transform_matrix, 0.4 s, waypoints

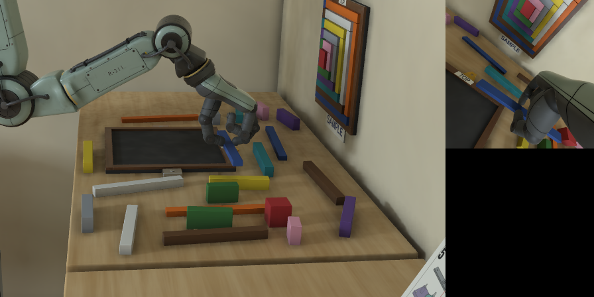R 463 312 56, 2 0 -100, 67 74 1, 6, tips 23 37 129, 24 70 131, 8 54 76, -14 51 68. Base. Camera 1295 -821 542, -57 75 -33, 79 61 5
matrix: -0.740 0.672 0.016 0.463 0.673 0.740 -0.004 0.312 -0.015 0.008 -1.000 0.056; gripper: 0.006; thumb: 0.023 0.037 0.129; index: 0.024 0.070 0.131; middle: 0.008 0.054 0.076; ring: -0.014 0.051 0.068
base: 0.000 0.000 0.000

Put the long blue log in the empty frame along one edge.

matrix: -0.741 0.672 0.006 0.317 0.672 0.741 -0.010 0.314 -0.011 -0.003 -1.000 0.054; gripper: 0.000; thumb: 0.023 0.044 0.126; index: 0.026 0.064 0.128; middle: 0.008 0.053 0.076
